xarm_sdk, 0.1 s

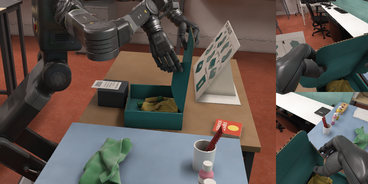R 342 -456 1016, 51 -5 -86, -27 -96 -11, 35, tips 15 13 125, 22 69 129, 3 57 126, -12 54 120, -27 50 109. L 461 -310 1028, -29 -53 -80, -87 49 0, 0, tips 15 -39 124, 21 -52 126, 4 -51 124, -12 -50 120, -28 -48 109. Base. Camera -210 -1507 1468, 33 84 -43, 94 -35 3
right.set_servo_cartesian([342.2, -456.0, 1016.1, -173.0, -29.9, -19.1])
right.set_gripper_position(307)
right.move_thumb(15.1, 13.1, 125.3)
right.move_index(22.1, 68.6, 129.2)
right.move_middle(3.1, 56.9, 126.4)
right.move_ring(-12.1, 53.5, 120.3)
right.move_little(-27.3, 50.5, 109.0)
left.set_servo_cartesian([461.3, -310.4, 1027.7, -180.0, -37.1, -119.2])
left.set_gripper_position(0)
left.move_thumb(15.4, -39.2, 124.3)
left.move_index(20.9, -52.2, 126.2)
left.move_middle(3.6, -51.2, 123.6)
left.move_ring(-11.8, -49.9, 120.4)
left.move_little(-28.1, -47.7, 108.9)
base.move(0.0, 0.0, 0.0)

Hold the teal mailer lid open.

right.set_servo_cartesian([332.5, -466.4, 1033.2, -174.7, -27.3, -10.5])
right.set_gripper_position(343)
right.move_thumb(15.1, 9.6, 125.3)
right.move_index(21.6, 73.1, 129.2)
right.move_middle(3.1, 59.9, 126.3)
right.move_ring(-12.1, 57.1, 120.4)
right.move_little(-27.3, 54.0, 109.0)
left.set_servo_cartesian([460.2, -310.7, 1027.8, -179.9, -37.1, -119.2])
left.move_thumb(18.7, -61.3, 115.1)
left.move_index(19.3, -35.9, 119.6)
left.move_middle(3.7, -47.8, 121.3)
left.move_ring(-12.1, -48.6, 119.5)
left.move_little(-27.3, -46.9, 108.8)
base.move(0.1, 0.1, 0.0)
